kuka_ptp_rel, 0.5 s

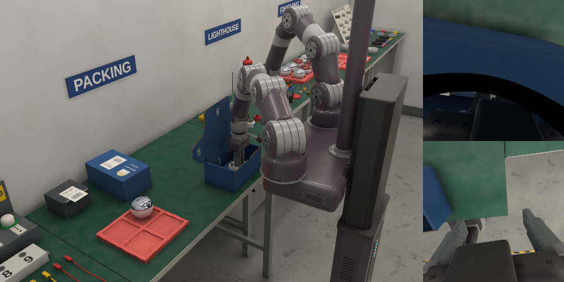R joints 30 20 31 103 0 25 -31, 364 -366 164, 1 -1 -100, 2 -100 1, 94. L joints -46 59 21 67 -1 33 47, 394 -149 35, 0 1 -100, 1 -100 -1, 14. Torso joints 771. Base. Camera -308 1108 911, 49 -73 -47, -84 -54 -3

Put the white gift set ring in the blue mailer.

R: PTP_REL {A1 0.02, A2 0.21, A3 -0.07, A4 -0.25, A5 0.01, A6 0.16, A7 -0.03}
L: PTP_REL {A1 0.03, A2 2.81, A3 -0.08, A4 -2.03, A5 -0.11, A6 -0.77, A7 0.09}
L: GRIP(17.0)
